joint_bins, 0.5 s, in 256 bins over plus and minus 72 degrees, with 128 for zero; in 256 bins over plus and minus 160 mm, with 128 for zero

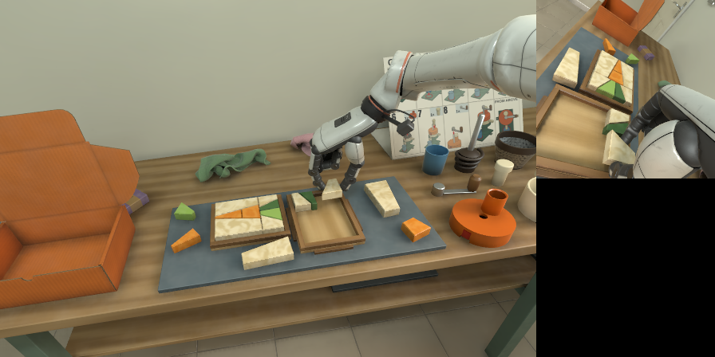R joints -8 16 97 19 76 -115, 574 213 77, 0 0 -100, 8 100 0, 16, tips 21 42 176, 22 95 178, 9 63 93, -14 59 82, -30 58 75. Torso joints 340. Base. Camera -57 293 571, 80 10 -59, 6 -99 -8

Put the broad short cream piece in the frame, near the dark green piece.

128 130 130 131 124 127 0 128 128 128 128 128 128 128 128 128 128 128 128 128 128 128 128 128 128 128
